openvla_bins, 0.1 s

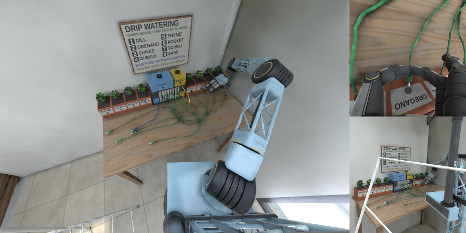R 376 -249 1128, -36 58 73, -86 10 -50, 0, tips 0 -7 157, 30 94 176, 0 15 159, -30 94 177. Base. Head -2 54. Camera 1605, 0 -59 -81

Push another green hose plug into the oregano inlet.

128 126 129 126 126 125 0 128 128 128 128 128 128 128 128 128 128 128 128 128 128 128 128 128
